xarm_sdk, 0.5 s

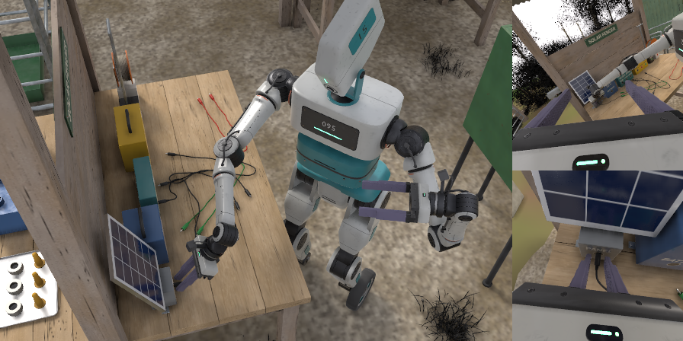R 718 -182 54, 46 -40 -79, -66 -75 0, 30. L 377 236 424, 38 -92 -11, -89 -33 -32, 128. Base. Camera 1308 515 1592, -54 -37 -75, -56 83 0
right.set_servo_cartesian([717.9, -181.9, 54.1, -180.0, -37.5, -41.1])
right.set_gripper_position(202)
left.set_servo_cartesian([377.0, 235.8, 423.7, -108.6, -70.4, -139.9])
left.set_gripper_position(850)
base.move(0.0, 0.0, 0.0)

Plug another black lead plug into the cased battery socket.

right.set_servo_cartesian([709.3, -175.7, 65.0, -180.0, -37.6, -40.8])
right.set_gripper_position(223)
base.move(-0.2, 0.1, 0.0)
